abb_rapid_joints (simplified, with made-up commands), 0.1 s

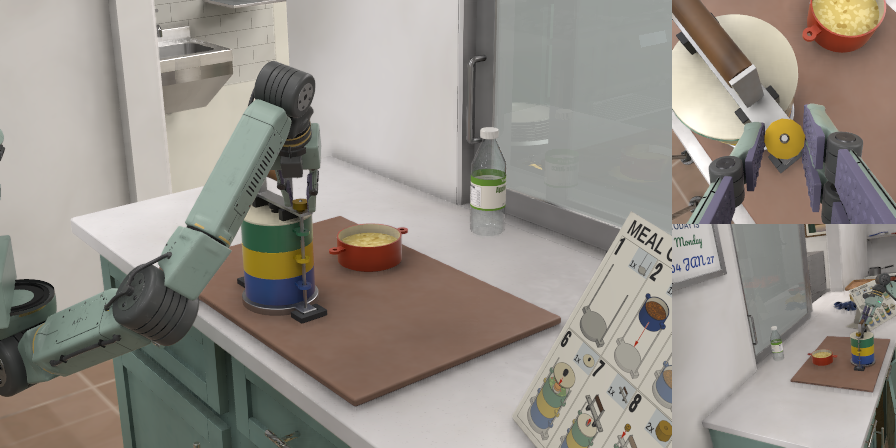R joints 51 114 -46 69 -56 111 -29, 700 -12 1264, 15 50 -85, 96 -27 0, 26. Torso joints 618. Base. Camera 423 -1578 1819, 20 91 -36, 97 -22 -3
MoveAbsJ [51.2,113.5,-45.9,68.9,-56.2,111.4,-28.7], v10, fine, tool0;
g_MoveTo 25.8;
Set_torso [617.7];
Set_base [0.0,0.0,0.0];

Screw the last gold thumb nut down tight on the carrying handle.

MoveAbsJ [56.2,114.9,-46.4,76.3,-57.9,104.7,-14.5], v300, fine, tool0;
g_MoveTo 0.2;
Set_base [-0.1,0.2,0.0];
